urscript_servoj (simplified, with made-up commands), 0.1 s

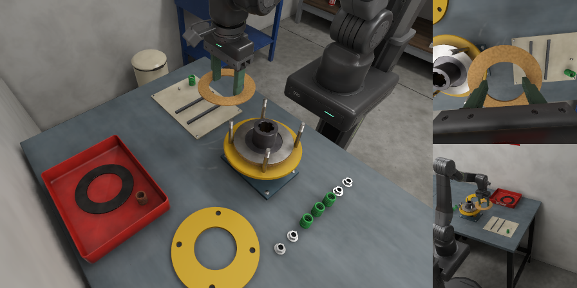R joints 3 25 94 0 61 -2, 482 -88 181, 0 -1 -100, -1 -100 1, 65. Torso joints 493. Base. Camera 843 299 581, -41 -49 -77, -76 65 -1
servoj([0.0492, 0.4358, 1.6473, -0.0085, 1.0616, -0.0364])
rq_move(105)
set_torso([0.493])
set_base([0.000, 0.000, 0.0000])

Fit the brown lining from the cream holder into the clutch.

servoj([-0.0900, 0.4082, 1.6334, -0.0015, 1.1044, 0.0987])
rq_move(91)
set_base([0.000, 0.000, 0.0001])
